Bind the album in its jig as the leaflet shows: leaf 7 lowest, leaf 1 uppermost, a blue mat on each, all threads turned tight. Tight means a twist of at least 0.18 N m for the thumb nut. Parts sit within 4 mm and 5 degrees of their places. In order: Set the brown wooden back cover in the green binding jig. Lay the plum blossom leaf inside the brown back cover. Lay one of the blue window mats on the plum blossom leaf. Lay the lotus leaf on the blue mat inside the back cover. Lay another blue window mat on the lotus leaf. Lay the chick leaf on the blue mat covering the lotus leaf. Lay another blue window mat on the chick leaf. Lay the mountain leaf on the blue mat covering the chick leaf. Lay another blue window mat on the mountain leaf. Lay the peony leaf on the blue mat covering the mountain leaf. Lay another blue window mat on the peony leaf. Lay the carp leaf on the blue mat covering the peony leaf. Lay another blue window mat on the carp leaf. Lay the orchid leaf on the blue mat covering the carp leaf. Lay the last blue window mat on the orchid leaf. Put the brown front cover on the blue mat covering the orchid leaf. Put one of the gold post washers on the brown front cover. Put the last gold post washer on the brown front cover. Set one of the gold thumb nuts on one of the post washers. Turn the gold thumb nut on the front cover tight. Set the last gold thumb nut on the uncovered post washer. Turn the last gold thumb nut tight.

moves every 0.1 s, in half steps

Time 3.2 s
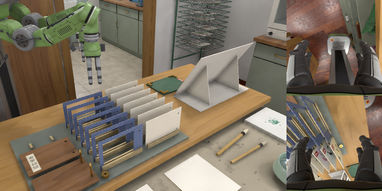C530 R450616494500600495477505597126t518426647i518574647m482574647r482426647e379580510 L419632600500600500522500403126t518574647i518426647m482426647r482574647e344587609

R504488431456492498500e507518503 Le500498500
R508480406440488498500
R513468392430484498500
R518454387427484497500
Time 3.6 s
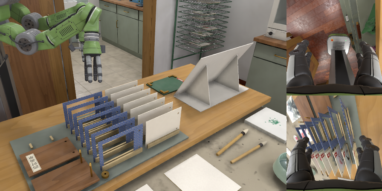C530 R453610473504589455469544584126t518426647i518574647m482574647r482426647e381585511 L419632601500600500522500403126t518574647i518426647m482426647r482574647e344587609

R523442388429484496500
R524432392430484500500
R525424397431484502500
R526418401433484504500
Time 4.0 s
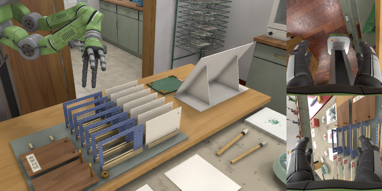C530 R459596450511559420460577551126t518426647i518574647m482574647r482426647e382590511 L419632601500600500522500403126t518574647i518426647m482426647r482574647e344587609

R529414405434484507500
R530412409435482511500
R532412410434480516500
R536414409433480520500
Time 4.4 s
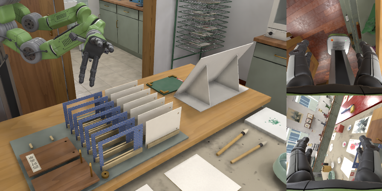C530 R466577430518519404449586507126t518426647i518574647m482574647r482426647e385594508 L419632601500600500522500403126t518574647i518426647m482426647r482574647e344587609

R540418408431478529500
R544426407432476535500e508502471
R545442405434474542500
R547462403438474550500
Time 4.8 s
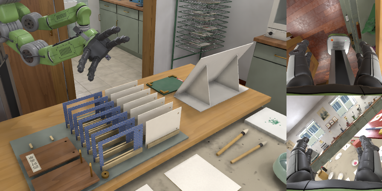C530 R476562411534481408431561462126t518426647i518574647m482574647r482426647e388594502 L419632601500600500522500403126t518574647i518426647m482426647r482574647e344586609

R541490398442472559500
R535514397449470563500
R523544396460470567500
R509564399467470569500
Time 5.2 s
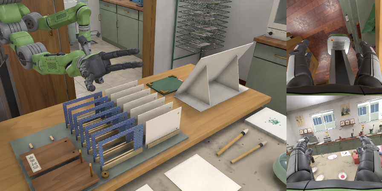C530 R485566390562475426425510434126t518426647i518574647m482574647r482426647e389593490 L419632600500600500522500403126t518574647i518426647m482426647r482574647e344587609

R490582408475470568500
R474594416483470566500
R458604428492470563500
R449606440498470562500
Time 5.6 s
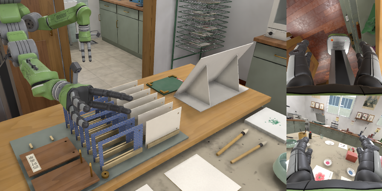C530 R480587373582501443446471421126t518426647i518574647m482574647r482426647e388585476 L419632600500600500522500403126t518574647i518426647m482426647r482574647e344587609

R438610455502472559500
R430608465506472558500
R426606481510472557500
R422600494511470557500e485470446
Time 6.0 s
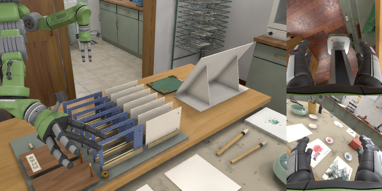C530 R466611368584537461478458412126t518426647i518574647m482574647r482426647e384578464 L419632600500600500522500403126t518574647i518426647m482426647r482574647e344587609

R418598509514468558500
R419592521516466560500
R425584538518464566500
R437578554517462570500
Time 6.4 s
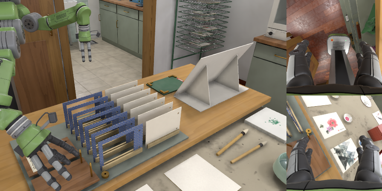C530 R450632374566574486518467407126t518426647i518574647m482574647r482426647e383571454 L419632600500600500522500403126t518574647i518426647m482426647r482574647e344587609

R458562565513462573500
R480546573509462574500
R506524577503464575500
R522508575496466571500
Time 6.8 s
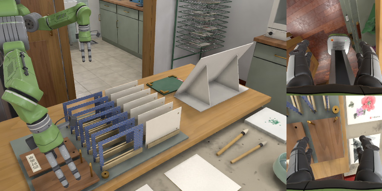C530 R445641388521598502553490416126t518426647i518574647m482574647r482426647e393563452 L419632600500600500522500403126t518574647i518426647m482426647r482574647e344587609

R528496559494474553500
R522492542494484534500
R511492522495492515500
hold
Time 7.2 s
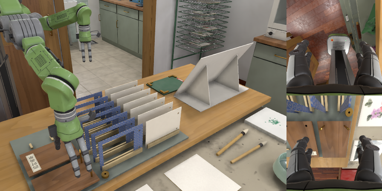C530 R448641395500600500562500422126t518426647i518574647m482574647r482426647e403561456 L419632601500600500522500403126t518574647i518426647m482426647r482574647e344587609

R499498502500500500500
hold
hold
hold
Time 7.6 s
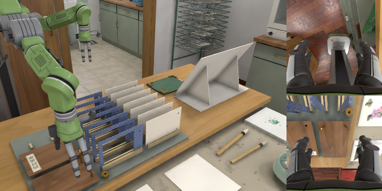C530 R448641395500600500562500422126t518426647i518574647m482574647r482426647e404561456 L419632600500600500522500403126t518574647i518426647m482426647r482574647e344587609

hold
R497496505
R495496505
hold
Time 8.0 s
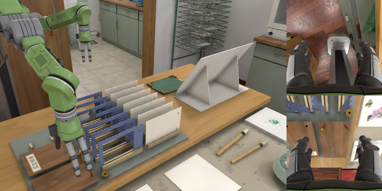C530 R448640395500600500562500422126t518426647i518574647m482574647r482426647e404561457 L419632600500600500522500403126t518574647i518426647m482426647r482574647e344587609

hold
hold
R496510499e501518496 Le502498500
R493526496
R487546491500502500500
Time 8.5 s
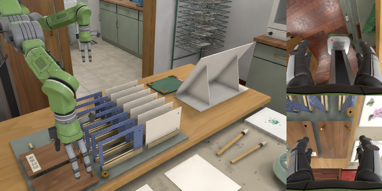C530 R448643395500600500562500422126t518426647i518574647m482574647r482426647e403564456 L419632601500600500522500403126t518574647i518426647m482426647r482574647e344587609

R486556485
R487560491500502500500
R490550494500502500500
R496536499
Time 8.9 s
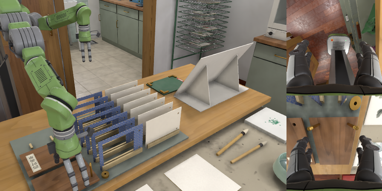C530 R446655392499600501561501421126t518426647i518574647m482574647r482426647e404567453 L419632600500600500522500403126t518574647i518426647m482426647r482574647e344587609

R497524503
R499514502
R499508502t500503500i500497500m500497500r500503500
Rt500508500i500495500m500495500r500505500
